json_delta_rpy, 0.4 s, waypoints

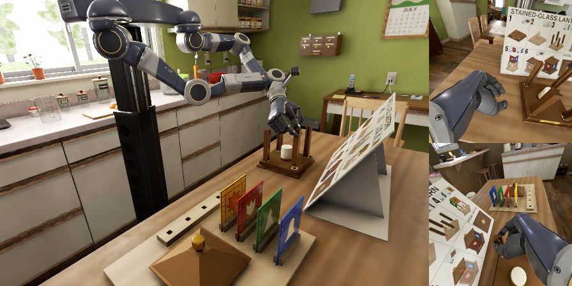R 619 6 157, 69 -14 -71, -26 -96 -6, 3, tips 14 33 124, 17 59 125, 7 43 68, -9 40 61, -19 35 59. L 551 245 98, 15 -66 -73, -98 -22 1, 16, tips 15 -31 124, 21 -62 126, 4 -62 125, -12 -63 122, -28 -65 109. Base. Camera 751 -760 439, -47 80 -39, 87 49 -5

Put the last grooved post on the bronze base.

{"right": {"position": {"x": 0.6, "y": 0.5, "z": -5.0}, "rotation": {"roll": -1.2, "pitch": -0.4, "yaw": 0.2}, "grip": 0.00, "thumb": {"thumb_x": 3.8, "thumb_y": 27.6, "thumb_z": -11.5}, "index": {"index_x": 4.1, "index_y": -27.7, "index_z": -13.6}, "middle": {"middle_x": 0.0, "middle_y": 0.0, "middle_z": 0.2}, "ring": {"ring_x": -0.2, "ring_y": 0.1, "ring_z": 0.0}, "little": {"little_x": 1.1, "little_y": 0.1, "little_z": 0.3}}, "left": {"position": {"x": -0.2, "y": 0.0, "z": 0.1}, "rotation": {"roll": 0.1, "pitch": 0.0, "yaw": 0.0}, "thumb": {"thumb_x": 0.1, "thumb_y": 0.1, "thumb_z": 0.0}, "index": {"index_x": 0.0, "index_y": -0.2, "index_z": 0.1}, "middle": {"middle_x": 0.0, "middle_y": 0.4, "middle_z": 0.2}, "ring": {"ring_x": 0.0, "ring_y": 0.1, "ring_z": 0.0}}, "base": {"forward": 0.0, "left": 0.1, "turn_left": 0.0}}
